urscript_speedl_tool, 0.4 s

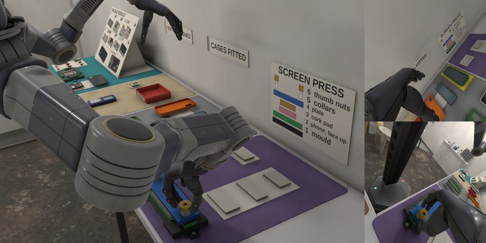R -41 542 691, 0 100 0, -80 0 60, 32, tips 14 23 124, 25 71 125, 6 69 125, -10 41 57, -22 42 51. L -93 298 1210, 0 100 0, -99 0 -14, 96, tips 15 12 123, 21 -106 124, 4 -106 125, -13 -107 122, -28 -104 102. Base. Camera 610, -4 44 90, 100 9 0

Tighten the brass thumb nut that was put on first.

speedl(in_tool([-0.002, 0.001, 0.000, 0.00, 0.01, -2.08]), a=5) # right
rq_move(167) # right
set_thumb([0.000, 0.000, 0.000]) # right
set_index([-0.002, 0.000, 0.000]) # right
set_middle([0.000, 0.003, 0.003]) # right
set_ring([0.000, -0.004, 0.011]) # right
set_little([0.003, -0.003, 0.013]) # right
speedl(in_tool([-0.001, 0.001, 0.000, 0.00, 0.00, 0.00]), a=5) # left
rq_move(0) # left
set_thumb([0.000, 0.000, 0.000]) # left
set_index([0.000, 0.000, 0.000]) # left
set_middle([0.000, 0.000, 0.000]) # left
set_ring([0.000, 0.000, 0.000]) # left
set_little([0.000, 0.000, 0.000]) # left
set_base([0.000, 0.000, 0.000])
